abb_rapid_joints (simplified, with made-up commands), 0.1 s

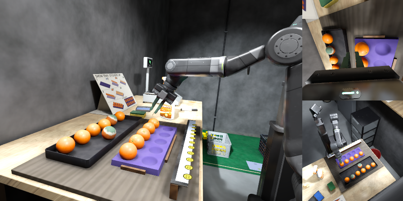R joints 103 26 67 10 59 -111, -103 -585 121, 4 -50 -87, -7 86 -50, 16. Torso joints 285. Base. Camera 628 -317 319, -91 -36 -19, -37 93 5
MoveAbsJ [102.7,25.7,67.0,10.2,58.8,-110.6], v10, fine, tool0;
g_MoveTo 16.0;
Set_torso [285.2];
Set_base [0.0,0.0,0.0];

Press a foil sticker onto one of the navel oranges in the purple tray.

MoveAbsJ [101.4,28.5,64.0,7.9,62.5,-108.3], v150, fine, tool0;
Set_base [-0.1,0.0,0.0];
